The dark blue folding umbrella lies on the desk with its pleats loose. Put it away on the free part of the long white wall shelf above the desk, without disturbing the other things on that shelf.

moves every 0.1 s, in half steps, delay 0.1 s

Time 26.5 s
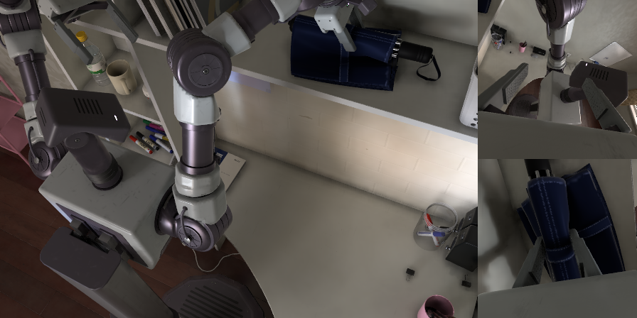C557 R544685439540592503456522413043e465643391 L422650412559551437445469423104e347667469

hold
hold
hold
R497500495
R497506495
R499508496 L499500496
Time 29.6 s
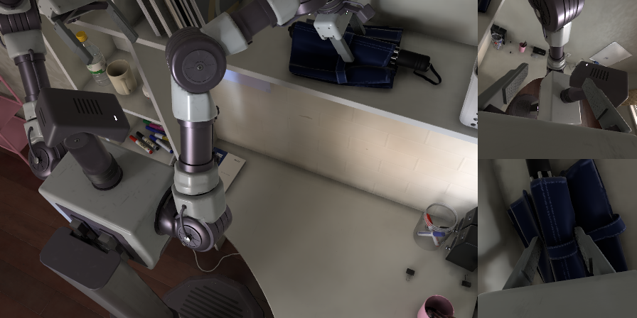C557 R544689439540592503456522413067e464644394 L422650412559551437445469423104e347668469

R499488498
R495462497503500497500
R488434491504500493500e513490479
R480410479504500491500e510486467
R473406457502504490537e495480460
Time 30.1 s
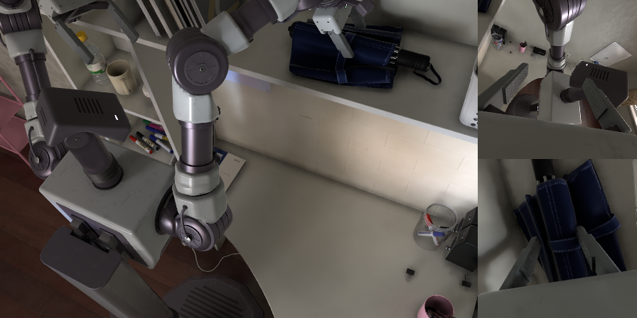C557 R543681439543590504457524413067e465642390 L423650413559551437445469423104e347668469

R468420428500506490500
R463438407498510491500
R459448397496510491500
R461454406496510493500
R469462423496508493500
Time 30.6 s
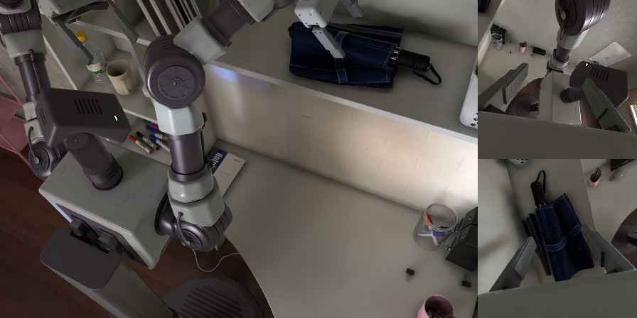C557 R535664421550587501454528416096e451638381 L422650412559551437445469423104e347668469

R480474446495506497500
R493488469
hold
R503502497500500500500
R501500496
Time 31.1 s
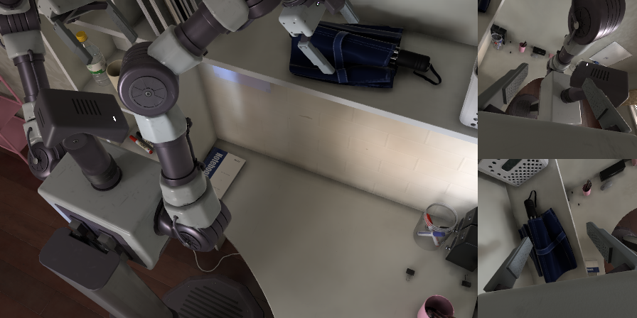C557 R531660412552585497452527416104e447637379 L422650412559551437445469423104e347668469

hold
hold
hold
R499498496
hold
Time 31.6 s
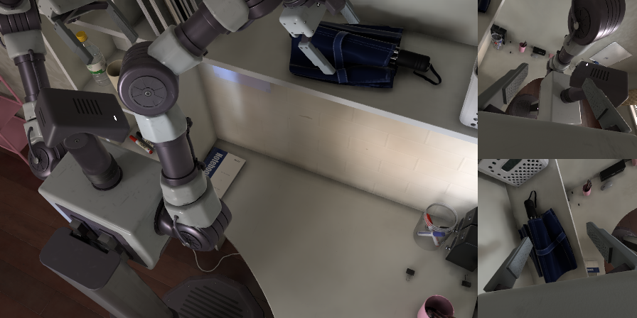C557 R531660412552585498452527416104e447637379 L422650412559551437445469423104e347668469

R501500496
hold
hold
hold
hold
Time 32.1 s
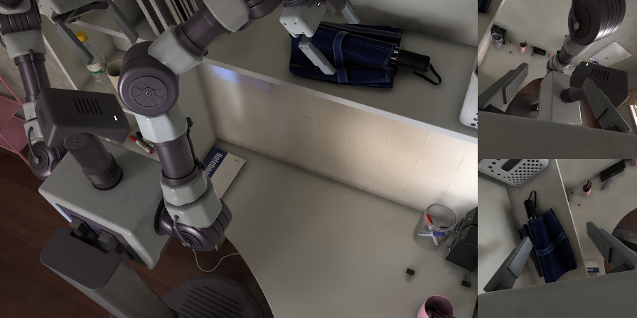C557 R531660412552585497452527416104e447637379 L422650412559551437445469423104e347668469

R499498496
hold
hold
hold
hold
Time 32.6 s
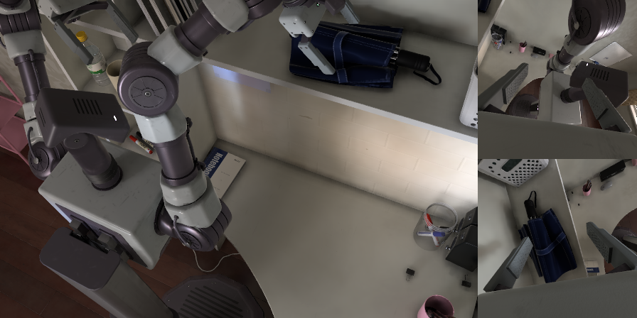C557 R531660412552585497452527416104e447637378 L422650412559551437445469423104e347668469

done
